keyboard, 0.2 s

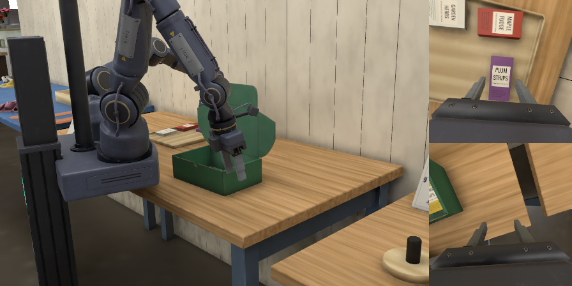R 38 404 1169, 19 98 9, 43 0 -90, 60. L -46 482 2091, -16 98 14, 68 0 73, 66. Base. Camera 531, -1 27 96, 100 4 0

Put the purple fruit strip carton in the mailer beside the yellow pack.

L> f14
